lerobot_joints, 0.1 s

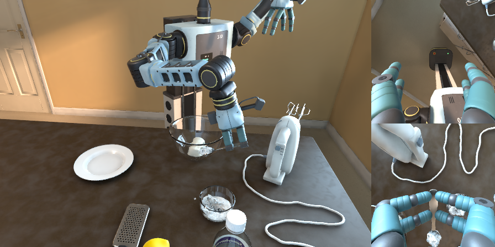R joints 82 52 -68 66 -91 87 -124, 608 -357 150, 23 23 -95, 72 -69 0, 4, tips 19 -10 109, 19 11 109, -19 10 109, -19 -9 109. L joints 155 39 -114 103 -38 101 -32, 348 145 378, 0 0 -100, 0 -100 0, 112, tips 19 66 131, 19 -66 131, -19 -66 131, -19 66 131. Torso joints 727. Camera 960 -817 541, -69 54 -49, 62 79 0
{"right_j1.pos": 82.1, "right_j2.pos": 52.5, "right_j3.pos": -67.6, "right_j4.pos": 65.7, "right_j5.pos": -90.6, "right_j6.pos": 86.8, "right_j7.pos": -124.2, "right_grip.pos": 4, "right_thumb_x.pos": 18.5, "right_thumb_y.pos": -9.6, "right_thumb_z.pos": 108.6, "right_index_x.pos": 18.6, "right_index_y.pos": 10.8, "right_index_z.pos": 108.9, "right_middle_x.pos": -18.6, "right_middle_y.pos": 10.4, "right_middle_z.pos": 109.1, "right_ring_x.pos": -18.6, "right_ring_y.pos": -9.4, "right_ring_z.pos": 109.2, "left_j1.pos": 155.5, "left_j2.pos": 38.8, "left_j3.pos": -113.5, "left_j4.pos": 102.8, "left_j5.pos": -38.3, "left_j6.pos": 101.0, "left_j7.pos": -31.6, "left_grip.pos": 100, "left_thumb_x.pos": 18.6, "left_thumb_y.pos": 66.1, "left_thumb_z.pos": 131.0, "left_index_x.pos": 18.6, "left_index_y.pos": -66.1, "left_index_z.pos": 131.1, "left_middle_x.pos": -18.6, "left_middle_y.pos": -66.1, "left_middle_z.pos": 131.1, "left_ring_x.pos": -18.6, "left_ring_y.pos": 66.1, "left_ring_z.pos": 131.0, "t1.pos": 726.5}

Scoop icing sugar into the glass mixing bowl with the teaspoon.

{"right_j1.pos": 80.3, "right_j2.pos": 60.2, "right_j3.pos": -67.1, "right_j4.pos": 79.2, "right_j5.pos": -81.8, "right_j6.pos": 88.1, "right_j7.pos": -117.2, "right_grip.pos": 0, "right_thumb_x.pos": 18.5, "right_thumb_y.pos": -0.6, "right_thumb_z.pos": 100.9, "right_index_x.pos": 18.6, "right_index_y.pos": -2.1, "right_index_z.pos": 98.6, "right_middle_x.pos": -18.6, "right_middle_y.pos": -2.4, "right_middle_z.pos": 98.8, "right_ring_x.pos": -18.6, "right_ring_y.pos": 2.6, "right_ring_z.pos": 99.3, "left_j1.pos": 155.5, "left_j2.pos": 38.8, "left_j3.pos": -113.6, "left_j4.pos": 102.8, "left_j5.pos": -38.3, "left_j6.pos": 101.0, "left_j7.pos": -31.6, "left_grip.pos": 100, "left_thumb_x.pos": 18.6, "left_thumb_y.pos": 66.1, "left_thumb_z.pos": 131.0, "left_index_x.pos": 18.6, "left_index_y.pos": -66.0, "left_index_z.pos": 131.1, "left_middle_x.pos": -18.6, "left_middle_y.pos": -66.1, "left_middle_z.pos": 131.1, "left_ring_x.pos": -18.6, "left_ring_y.pos": 66.1, "left_ring_z.pos": 131.0, "t1.pos": 726.8}
